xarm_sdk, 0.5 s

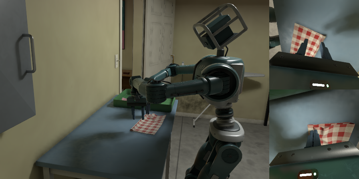R 438 -127 26, 0 1 -100, -100 -4 0, 1. L 446 127 85, -9 0 -100, 100 1 -9, 42. Base. Camera 188 1324 561, 22 -94 -25, -97 -23 2
right.set_servo_cartesian([438.0, -127.4, 25.9, -179.8, 0.5, -87.8])
right.set_gripper_position(6)
left.set_servo_cartesian([445.6, 126.9, 85.0, -174.8, -0.2, 90.5])
left.set_gripper_position(324)
base.move(0.0, 0.0, 0.0)

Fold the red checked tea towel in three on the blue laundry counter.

right.set_servo_cartesian([460.4, -129.7, 25.7, -179.9, 0.5, -87.8])
right.set_gripper_position(0)
left.set_servo_cartesian([445.6, 126.9, 84.6, -174.8, -0.2, 90.5])
